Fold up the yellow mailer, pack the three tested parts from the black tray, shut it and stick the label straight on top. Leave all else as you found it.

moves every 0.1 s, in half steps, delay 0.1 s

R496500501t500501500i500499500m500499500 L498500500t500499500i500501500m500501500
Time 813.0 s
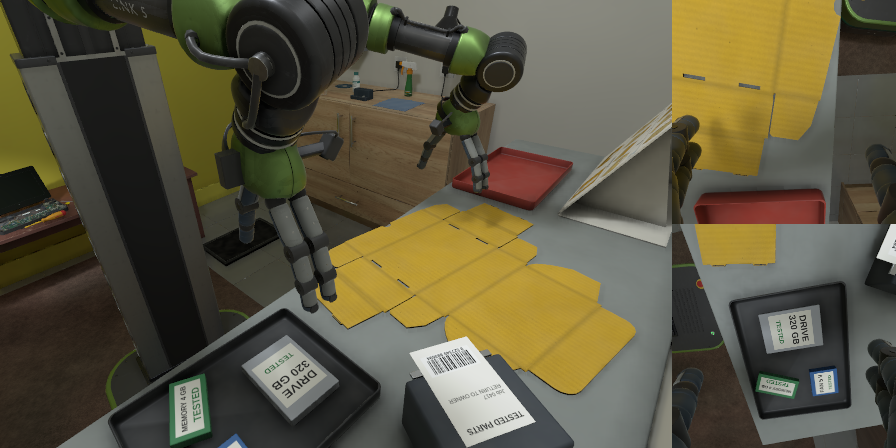C531 R483565334500600500563500422126t500425646i512574647m488574647e421483359 L559585435500600500437500577126t500575645i512426647m488426647e492500447

R494508491500492490500t500509500i500491500m500491500 L493498475494512501500t500491500i500509500m500509500
R491518473502480477500t500512500i500488500m500488500 L488492433484528501500t500488500i500512500m500512500
R482526459502466465500t500511500i500489500m500489500 L478488394476544502500t500489500i500511500m500511500
R476526449501460459500t500510499i500490499m500490499 L471484375470554502500t500489500i500511500m500511500
R469522453498456458500t500511500i500489500m500489500 L464480370470558504500t500489500i500511500m500511500
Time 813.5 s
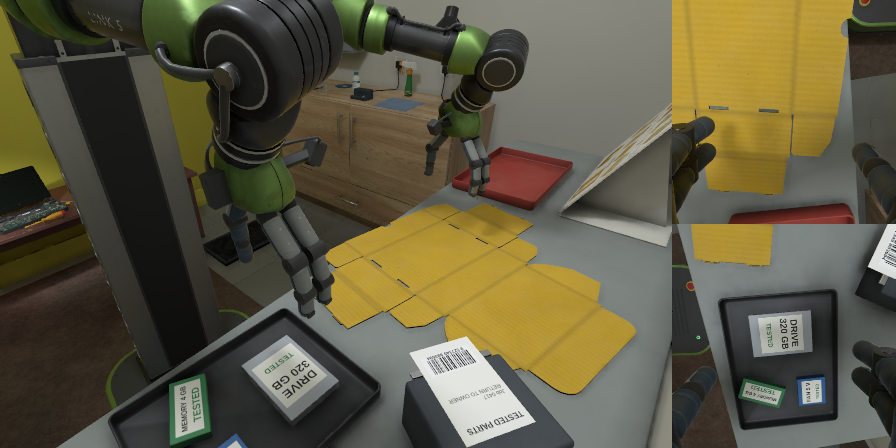C531 R483567330512599501571492430106t500438646i512561647m488561647e417487359 L557584424498600491450506586107t500563646i512439647m488439647e491501445

R466518458496454458500t500511500i500489500m500489500 L458480372470560504500t500489500i500511500m500511500
R459512463493452461500t500512500i500488500m500488500 L452476375470562504500t500489500i500511500m500511500
R451508468491450463500t500511500i500489500m500489500 L447476380472564503500t500489500i500511500m500511500
R442504474490448467500t500511500i500489500m500489500 L440474383472564503500t500489500i500511500m500511500
R433500478488448470500t500511500i500488500m500488500 L432472387474566503500t500489500i500511500m500511500
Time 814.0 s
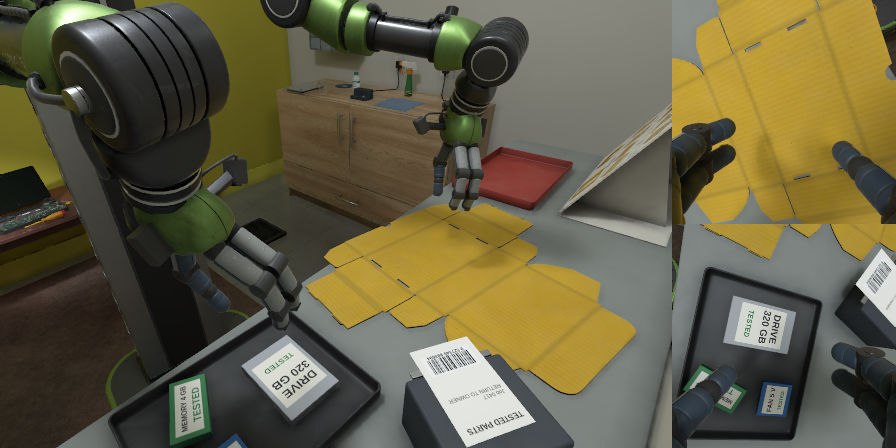C531 R474570321540591507585466461069t500456646i512543647m488543647e399500362 L546579396486595473494526596070t500544646i512457647m488457647e483503438

R426496483487446472500t500503500i500498500m500498500 L427470390474566503500t500489500i500512500m500512500
R419492489485446476500t500512498i500491499m500491499 L421468393474568503500t500488500i500512500m500512500
R411488494484446479500t500502500i500498500m500498500 L416466398474570503500t500488500i500512500m500512500
R406486499483444483500t500512498i500490499m500490499 L409466403474572501500t500487500i500513500m500513500
R403486504483446485500t500500501i500499500m500499500 L404464408476572500500t500487500i500513500m500513500
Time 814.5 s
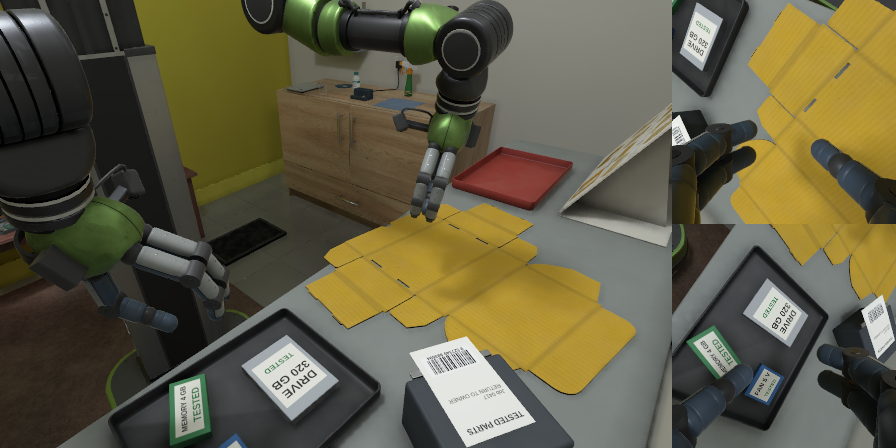C531 R458568319551585516586449499049t500467645i512533647m488533647e383509370 L530572374469590468538542582035t500527646i512474647m488474647e476505435

R404484508482448489500t500499500 L398464413476574500500t500488500i500512500m500512500
R403482512482450493500 L396462420477576498500t500492497i500506498m500506498
R405482514483452495500t500498500 L392462424477578498500t500496499i500504499m500504499
R423484512487462498500 L412470443481564497500t500493497i500506498m500506498
R451492509492478499500 L443482466t500487495i500511497m500511497
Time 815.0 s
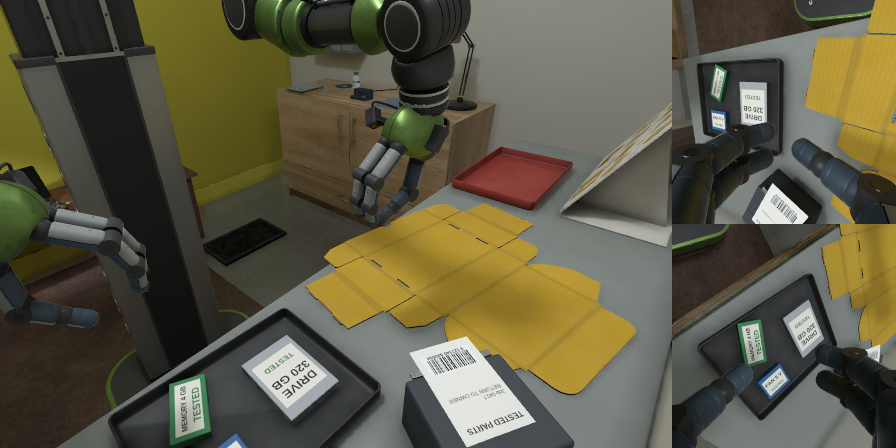C531 R441564321549584523578446531049t500466645i512533646m488533646e372513378 L510565359456586474571552549012t500515644i512485646m488485646e469507433

R481496506496490501500 Lt500499500i500501500m500501500
R494502503 L493500497498504500500t500496499i500504499m500504499
L500502502t500508504i500495502m500495502
hold
hold
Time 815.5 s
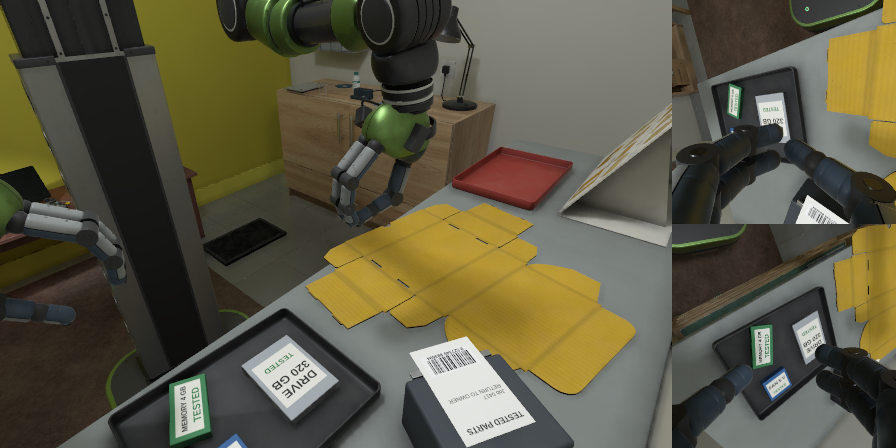C531 R437564322547585524576447538050t500466645i512533646m488533646e369514381 L506564356453585476576553538006t500512645i512488646m488488646e467507432

hold
L496500503
R496502503 L497500505
hold
hold
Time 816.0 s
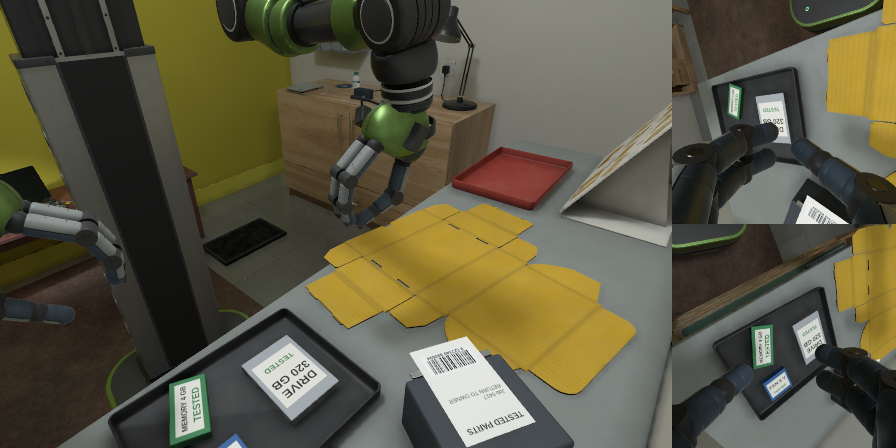C531 R437564322547585524576447538050t500466645i512533646m488533646e368514382 L505564356453585476576553538010t500514646i512487646m488487646e467507433

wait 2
R498506502 L498506500
R498520502e502518498 L498520500e504516497
R498538502e502536498 L498540500e504534497
R498558502e502552498 L498558502e502550498
R500564500e502556498 L500564502e502554498
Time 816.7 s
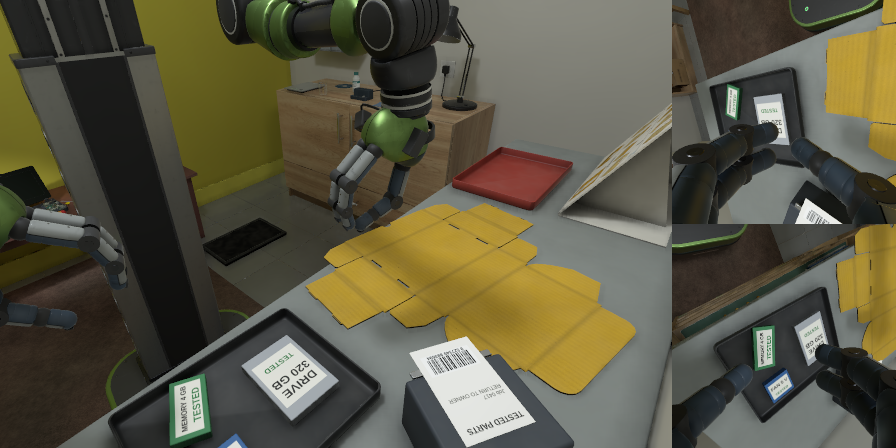C531 R437568322547585524576447538050t500466645i512533646m488533646e368518382 L505567356453585476576553538010t500514646i512487646m488487646e467512433

R500564500e502556498 L500562502e502554498
R500558500e502556498 L500558500e502554498
R498546502e502556498 L498546500e502554498
R498530502e502540498 L498530500e502540498
hold
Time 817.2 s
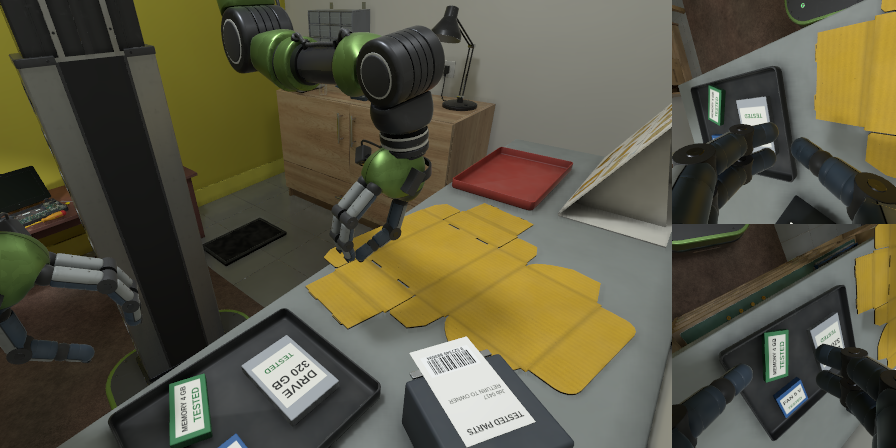C531 R437579322547585524576447538050t500466645i512533646m488533646e368529382 L505579356453585476576553538010t500514646i512487646m488487646e467523433

L498504502
hold
hold
B500502501
B501509503
B503521505
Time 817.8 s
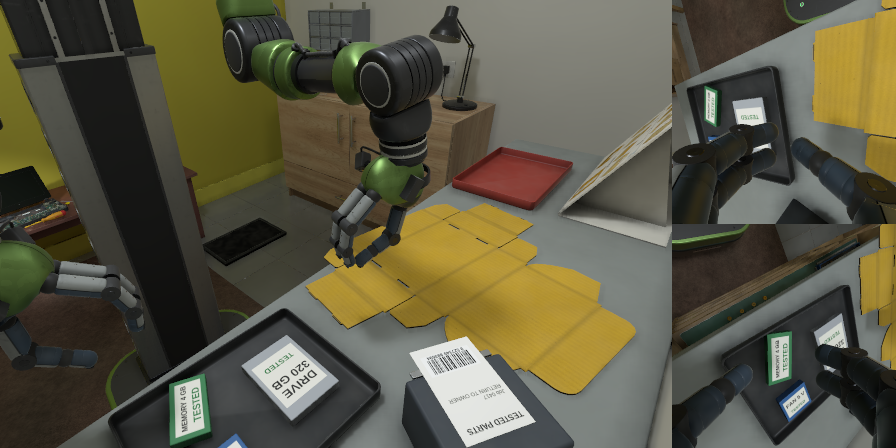C531 R437580322547585524576447538050t500466645i512533646m488533646e370530382 L506580357453585476576553538010t500514646i512487646m488487646e468524434

B505533508
B507544511
B508552515
B508560516
B508564517
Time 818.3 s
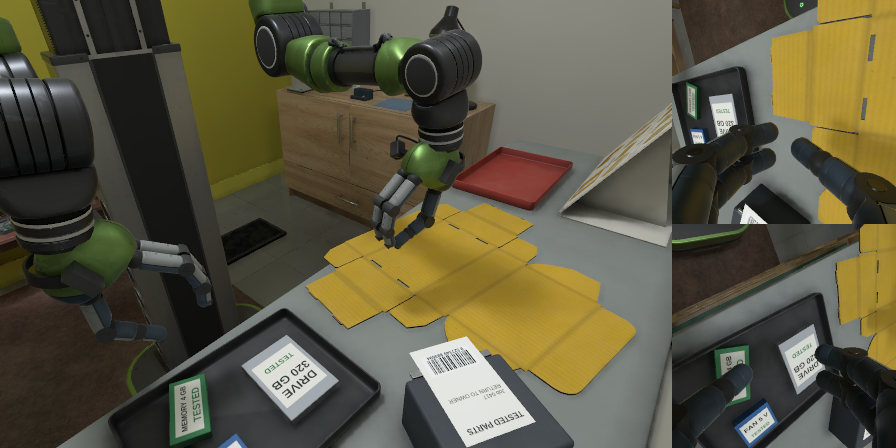C531 R460580335546585526574447541050t500466645i512533646m488533646e392530393 L527580372454585474574553541010t500514646i512487646m488487646e488523449

B509567518
B509566518
B509564517
B508560516
B507554515
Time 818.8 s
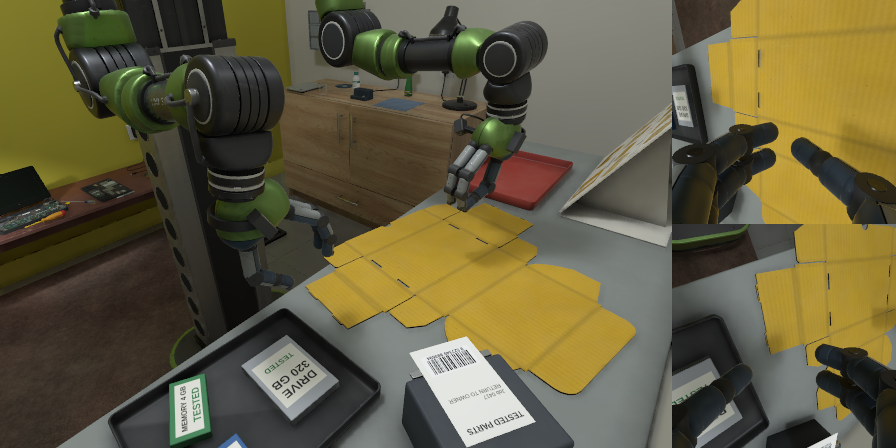C531 R494580358544585529572447546050t500466645i512533646m488533646e423530412 L559580399455585472572553546010t500514646i512487646m488487646e515524473

B506545513
R494500498 B505534510
B504523506
B502511503
hold
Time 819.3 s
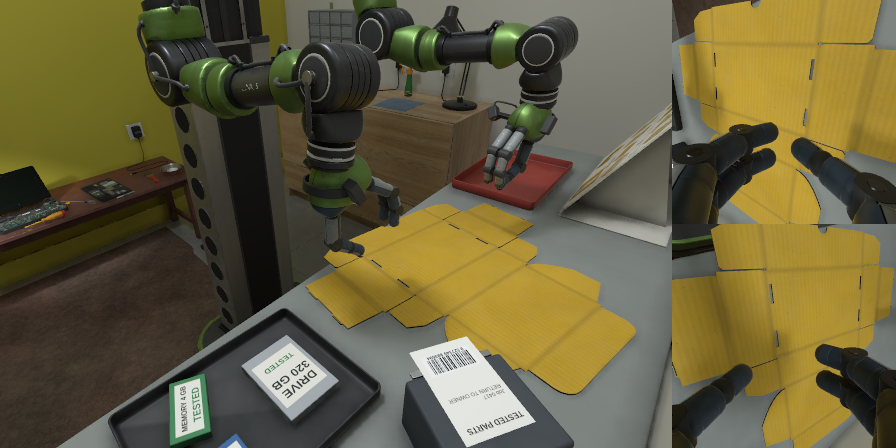C531 R513580371543585530570448548050t500466645i512533646m488533646e437530420 L577580415456585470570553548010t500514646i512487646m488487646e527524484

hold
hold
hold
hold
hold
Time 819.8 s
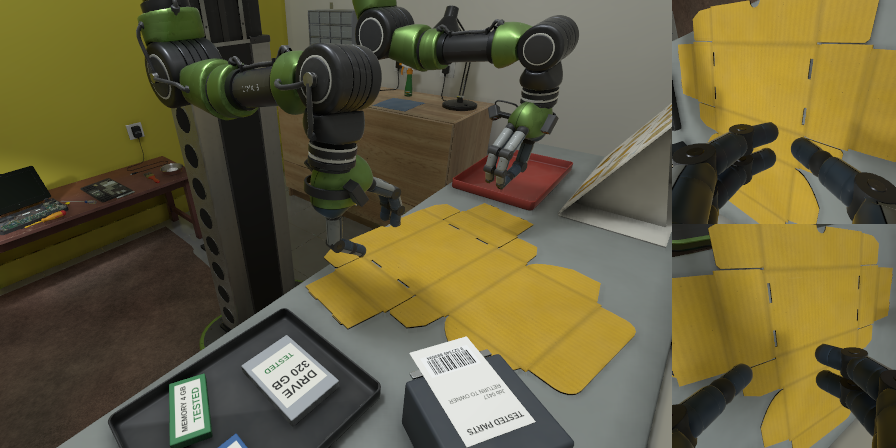C531 R513580371543585530570447548050t500466645i512533646m488533646e438530421 L576580414457585470570553548010t500514646i512487646m488487646e528524485

E486502
E459506
E424512
E392517
E374519
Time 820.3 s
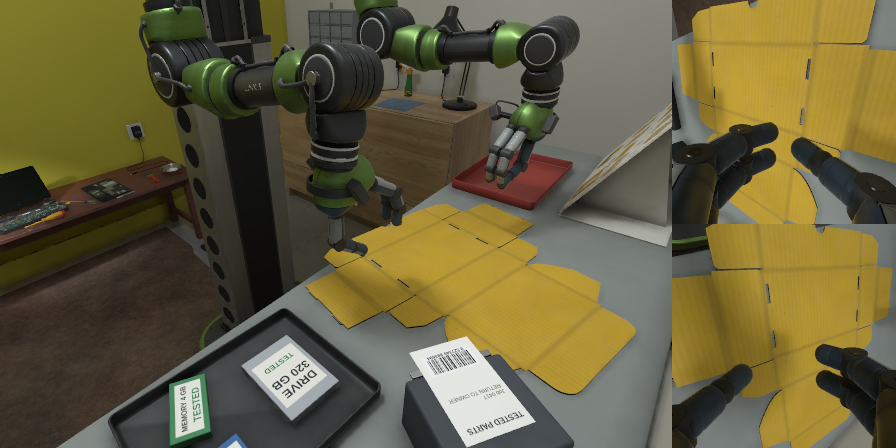C531 R514580371543585530570447548050t500466645i512533646m488533646e438530421 L577580415457585470570553548010t500514646i512487646m488487646e528524485

E373519
E390517
E423512
hold
hold
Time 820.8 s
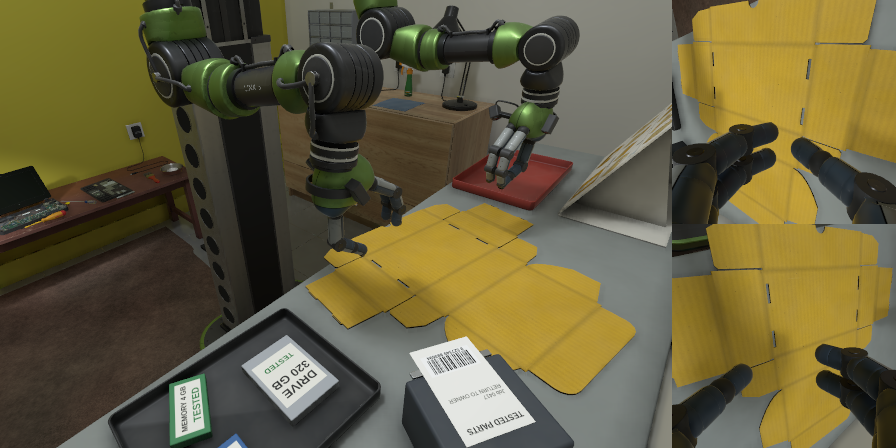C531 R514580371543585530570447548050t500466645i512533646m488533646e438530421 L577580415457585470570553548010t500514646i512487646m488487646e528524485

hold
hold
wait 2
R500504497499500499500 L504504501499500499500
R503524479491500495500 L530526497493500493500
R508546456481502491500 L559552495485500486500
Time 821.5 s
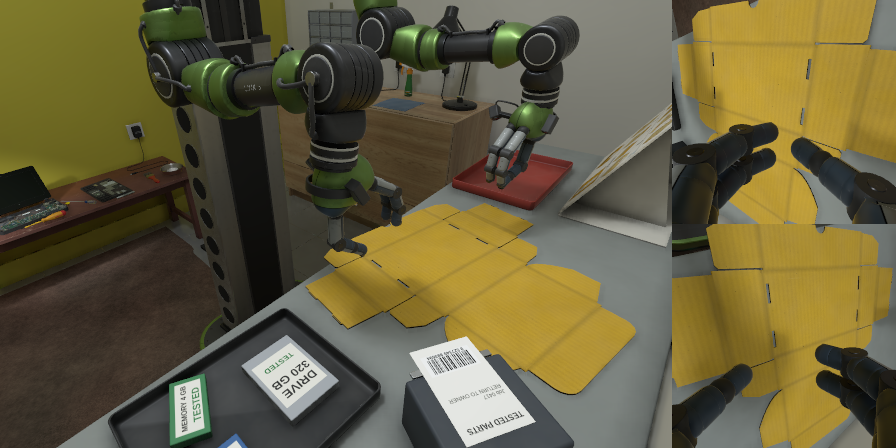C531 R514580371544585530570447548050t500466645i512533646m488533646e438530421 L577580415457585470570553548010t500514646i512487646m488487646e528523485

R512564440475502488500 L585572494481500482500
R514574437472502486500 L590584493478500480500
R513584447471500484500 L580594495476498478500
R507588463472500486500 L559600497476498478500
R499578483480500490500 L533586503482498484500
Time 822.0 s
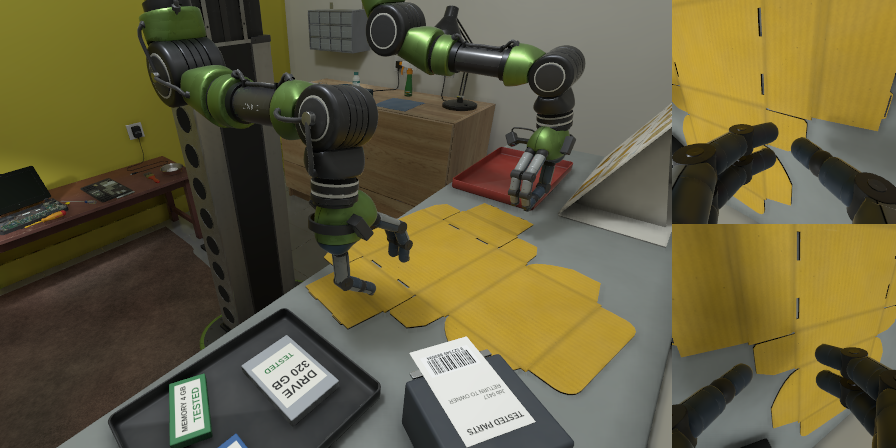C531 R516594359551585516566450557050t500466645i512533646m488533646e437530421 L593596412466584458576551541010t500514646i512487646m488487646e535521484

R493558499 L510562507
R489534512 L495536514
R485516519 L484518523498498496500
R480506522499496499500 L469508537500494497500
R474504525500490500500 L451506553501490499500
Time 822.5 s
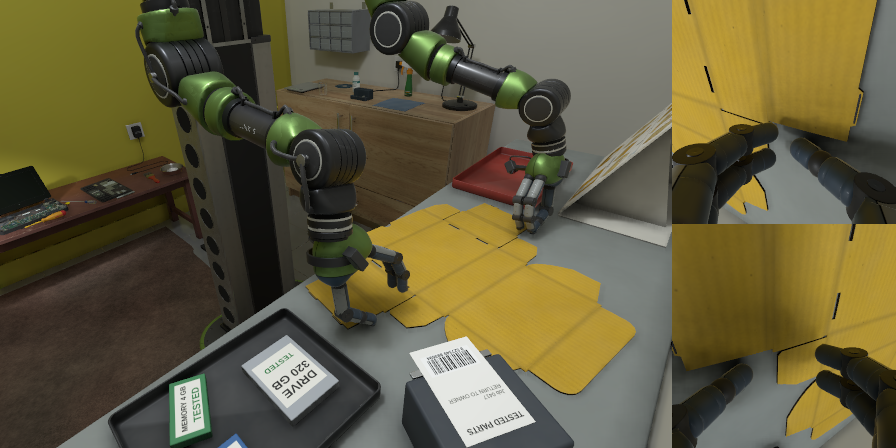C531 R516603359554584510564452560049t500467645i512533646m488533646e436530422 L596605414471583453578549538009t500513645i512487646m488487646e535521485

R469504528500484500500 L434504569500484500500
R463504531500480500500t500498500 L420504584500480500500t500503501
R460504534500478500500t500498501 L411504592499478501500
R462504536501478499500t500497501 L408504592501478501500t500504501
R466504534501480499500 L414504584501480501500
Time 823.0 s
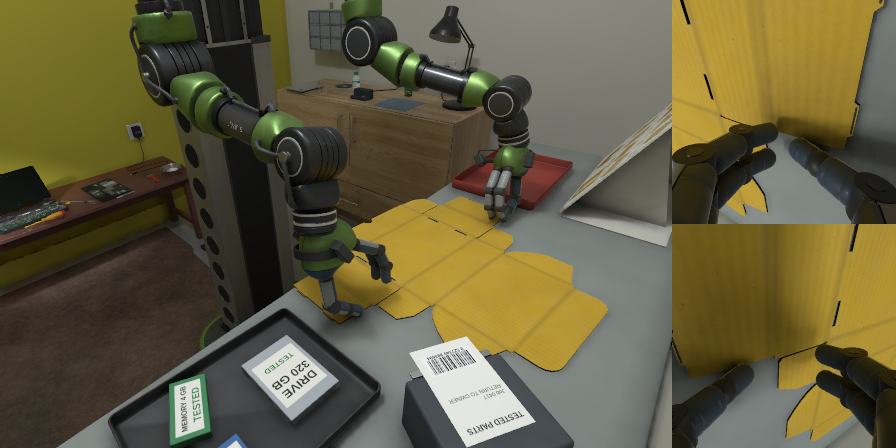C531 R509603365552584516556452567048t500468645i512533646m488533646e429531428 L582605429478583449574548548009t500513645i512487646m488487646e514530503

R470504530501482499500t500496501 L427504571501484501500
R480504522501488501500 L450504549499488501500t500504501
Lt500504502
hold
L496504504501500501500t500504502
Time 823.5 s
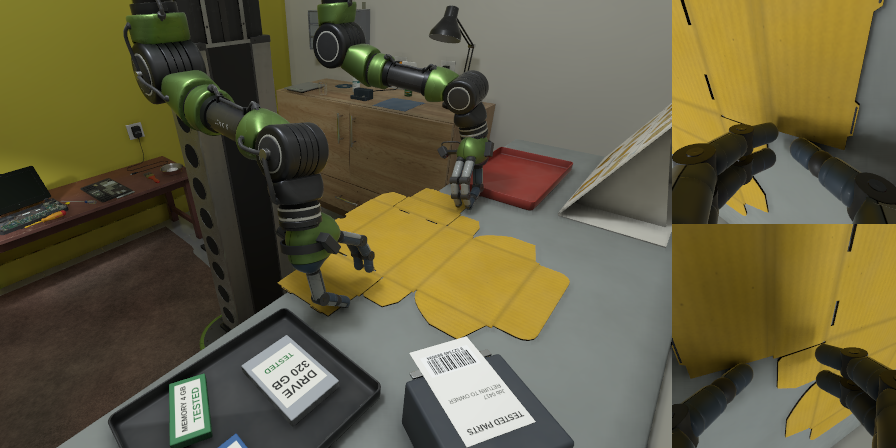C531 R505603369551584521550452573049t500466646i512533646m488533646e426531431 L572605440483583447569548554010t500514645i512487646m488487646e502531511

hold
Rt500496500 Lt500505502
hold
R500490500 L499492499
R505464494 L504466496
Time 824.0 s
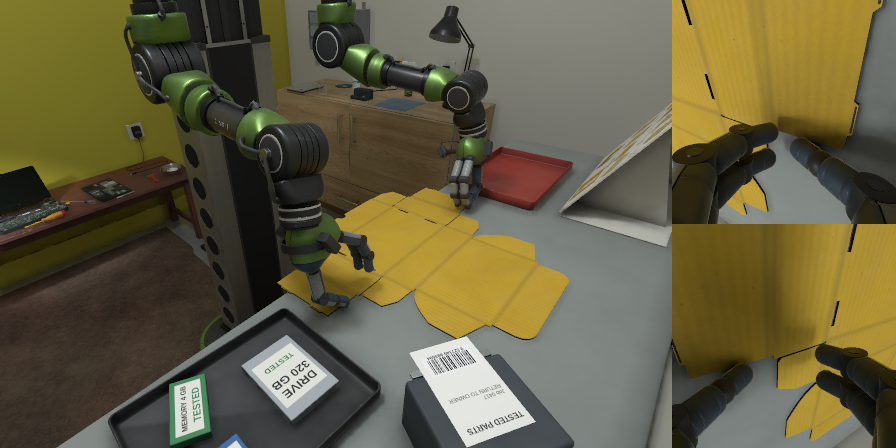C531 R505602369550584521550452573050t500466645i512533646m488533646e426531431 L571605440483584448569548554010t500514646i512487646m488487646e502531511

R515448489508498497500t500488500i500508500m500508500 L485448486497500500500t500505501
R528448487521494492500t500494500 L448444477493500496500t500500499
R534460490533490487500t500495500i500508500m500508500 L405456473487502493500t500497499
R535468489542486484500t500494500i500510500m500510500 L381466470483502492500
R535470486544486481500t500493500 L371478472483502492500
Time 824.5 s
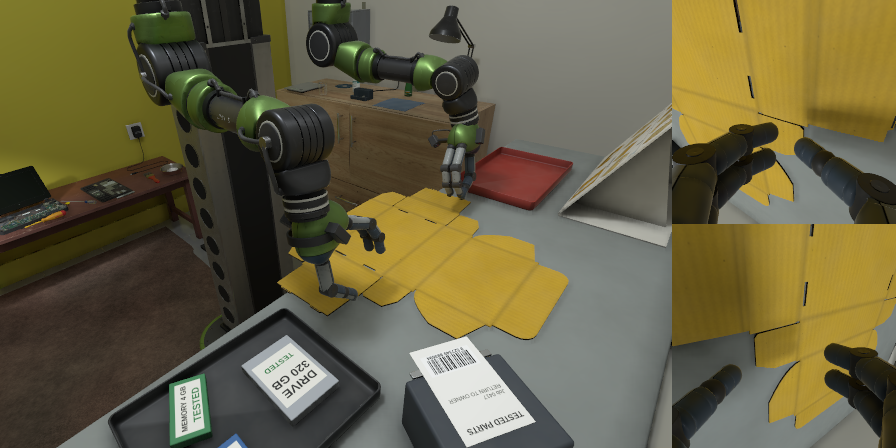C531 R509594368553578532545442568067t500457646i512541646m488541646e430531428 L563596437484582445570549552012t500516646i512487646m488487646e498531515

R532470483544486481500t500488500i500513500m500513500 L367492476484502494500
R528472485544490481500t500494500i500506500m500506500 L366504480484504494500
R521476486544492481500t500489500i500512500m500512500 L366510483483504495500
R514480488544494481500t500494500i500506500m500506500 L366510483483504495500
R508482486544496481500t500487500i500513500m500513500 L365510482483504495500
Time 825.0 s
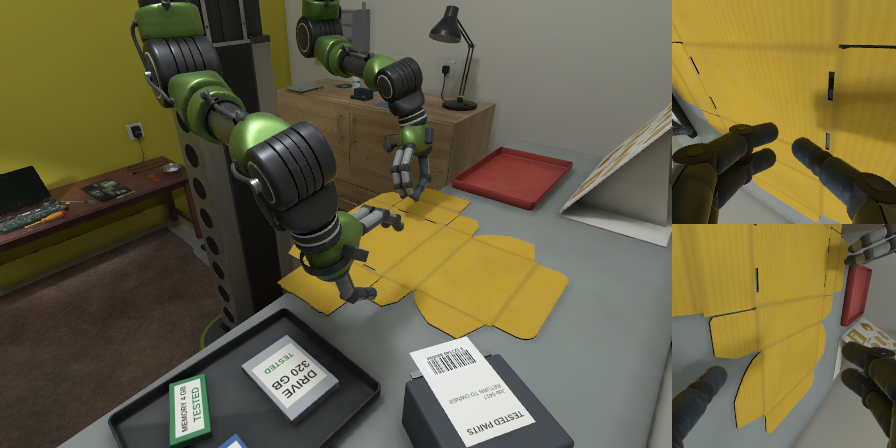C531 R515588365559556558531418548095t500443646i512556647m488556647e439529413 L536595432487576436573550546011t500515646i512487646m488487646e490528532

R506484481544496481500t500494500i500506500m500506500 L370522482486504495500
R505488477544498481500t500488500i500512500m500512500 L382546478487504493500
R506498479543498480500t500491500i500510500m500510500 L410558480490502493500
R505514483540498477500t500491499i500509499m500509499 L446554485493502496500
R504522490533498479500i500504500m500504500 L476540494
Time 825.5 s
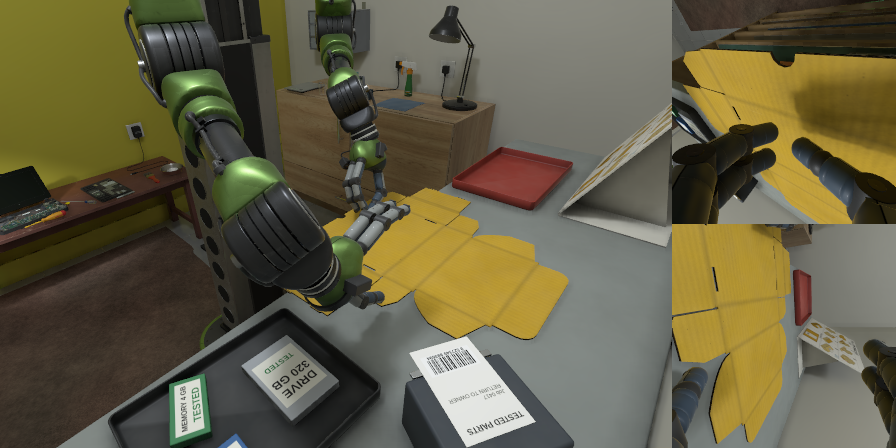C531 R517585361564523573515403518126t500427646i512573647m488573647e447521393 L512602428490571430576551540011t500515646i512487646m488487646e501526541

R501518496519500485500 L492532500
R509512511510502493500 L497526503
R527508536504502496500
R546506559506502497500
R558508572507502495500
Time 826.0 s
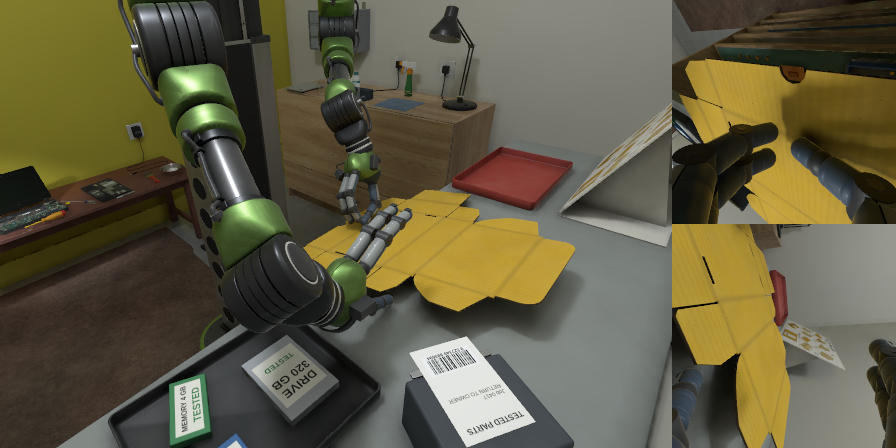C531 R520587363565511575507401509126t500425645i512574647m488574647e450517386 L511607427490570429577551539010t500514646i512487646m488487646e501527540

R555506564507502495500 L500490503
R536506544 L500462500
L514446499496500496500
L545456501485502489500
L575480504478502483500
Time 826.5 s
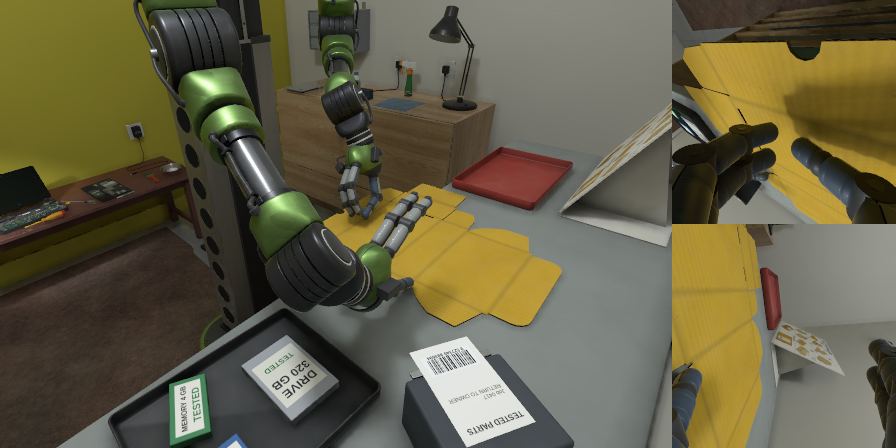C531 R528588373566507575505400505126t500424645i512574647m488574647e452519392 L513600427490569428577551538011t500515646i512487646m488487646e500526543

L595502506477504481500
L587516506481502485500
L558528505
L528536502494500495500
L508542500
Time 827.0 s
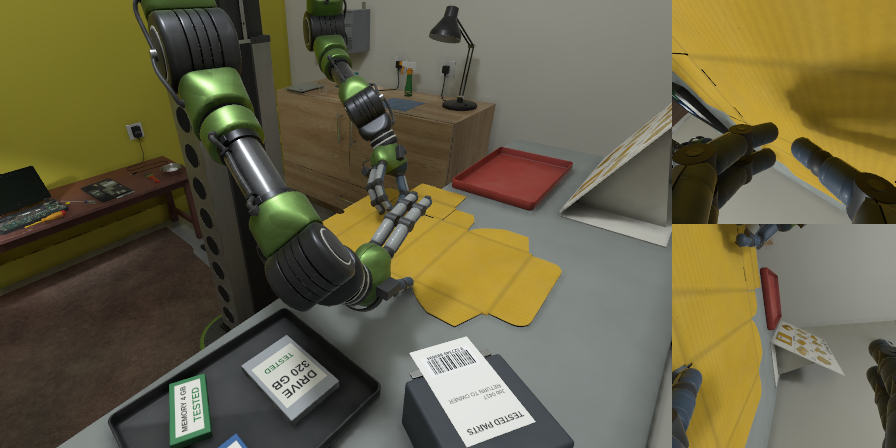C531 R528588373566507575505400505126t500424645i512574647m488574647e452519392 L528602427494560421582548531011t500515646i512487646m488487646e492526541

L501538501
hold
L496518504
hold
Lt500506502
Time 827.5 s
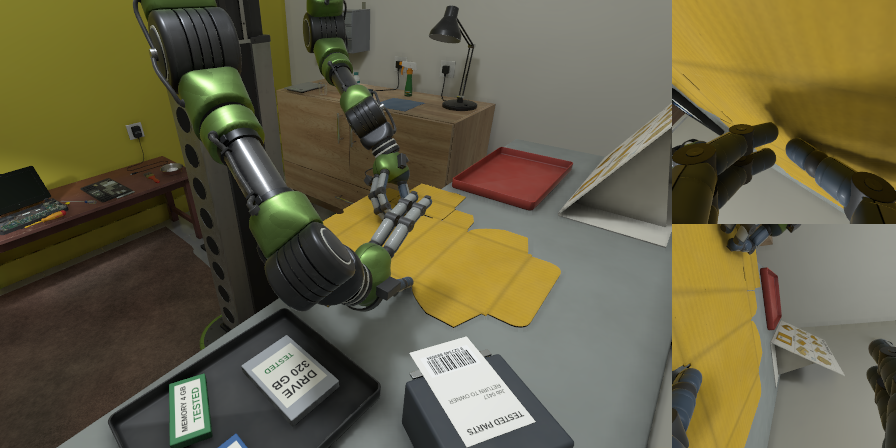C531 R528588373566507575505400505126t500424645i512574647m488574647e453519392 L529606427496559420583547530006t500510644i512487646m488487646e493526540

Lt500507502
Lt500508503
Lt500509503
R500502500 Lt500510503
R501502499 Lt500510504
L496514504t500511504
Lt500512504
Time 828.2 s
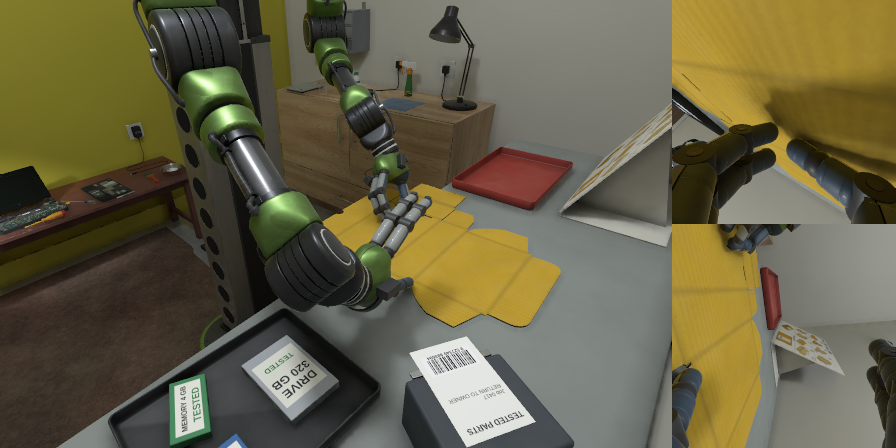C531 R528588372566507575505400505126t500424645i512574647m488574647e453519391 L529606427496559420583547530007t500511644i512487646m488487646e493526540

Lt500512504
Lt500513505
Lt500514505
R497500497
R487492485496498502500 Lt500515505
R476482470493496505500 Lt500516505
R465480455490496507500 L500516494
